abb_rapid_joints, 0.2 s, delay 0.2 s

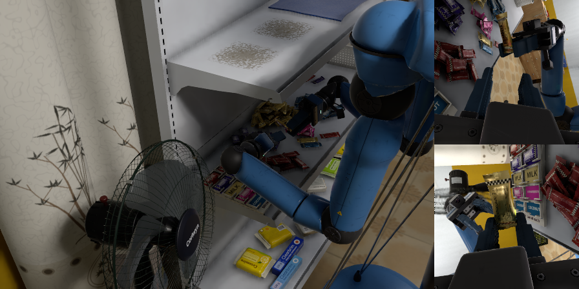R joints 23 -6 110 72 -100 1, 430 -138 845, 28 90 -33, 8 -36 -93, 26. L joints -5 0 104 74 -91 -21, 429 -28 865, -3 -96 -27, -59 -21 78, 37. Torso joints 581. Base. Camera -126 999 1669, 49 -65 -57, -82 -57 -5
T_ROB_R: MoveAbsJ [23.2,-6.5,110.1,72.4,-100.1,0.6], vmax, fine, tool0;
T_ROB_R: g_MoveTo 26.4;
T_ROB_L: MoveAbsJ [-4.8,0.4,104.1,73.8,-91.0,-20.8], vmax, fine, tool0;
T_ROB_L: g_MoveTo 36.8;
Set_torso [581.1];
Set_base [0.0,0.0,0.0];

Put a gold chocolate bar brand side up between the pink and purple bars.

T_ROB_R: MoveAbsJ [17.9,-9.4,104.9,88.2,-99.6,-9.3], vmax, fine, tool0;
T_ROB_R: g_MoveTo 16.7;
T_ROB_L: MoveAbsJ [-4.3,2.7,93.7,87.9,-92.3,-11.6], vmax, fine, tool0;
Set_base [0.0,0.1,0.0];
